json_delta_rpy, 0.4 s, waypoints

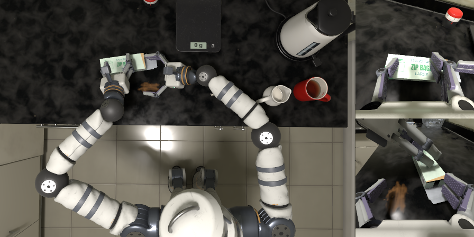R 556 213 36, 7 90 -42, 100 -8 0, 120. L 595 313 52, 76 8 -64, 21 -97 12, 75. Camera 385 110 959, 2 -2 -100, 1 -100 2

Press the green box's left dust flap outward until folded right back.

{"right": {"position": {"x": -6.5, "y": 13.7, "z": -6.6}, "rotation": {"roll": 0.0, "pitch": 0.0, "yaw": -0.5}}, "left": {"position": {"x": 0.0, "y": 0.4, "z": -4.1}, "rotation": {"roll": 0.4, "pitch": -0.1, "yaw": 0.0}}}
